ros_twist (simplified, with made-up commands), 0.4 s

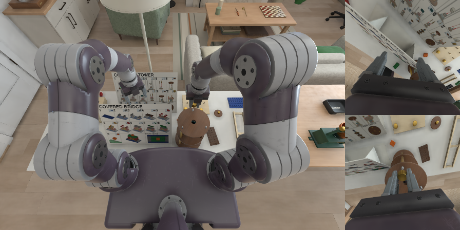R 369 -107 1050, 0 -1 -100, -1 -100 1, 24. L 417 184 1036, -1 0 -100, 53 -85 0, 80. Base. Head 0 62. Camera 6 0 1626, 47 0 -88, 0 -100 0

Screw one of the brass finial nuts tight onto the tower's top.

right_twist: {linear: {x: -0.006, y: 0.001, z: -0.071}, angular: {x: 0.00, y: -0.02, z: 0.02}}
right_gripper: {position: 0.017}
left_twist: {linear: {x: 0.000, y: 0.000, z: 0.000}, angular: {x: 0.00, y: 0.00, z: 0.00}}
left_gripper: {position: 0.080}
cmd_vel: {linear: {x: 0.000, y: 0.000}, angular: {z: 0.000}}
head: {pan: 0.00, tilt: 0.00}
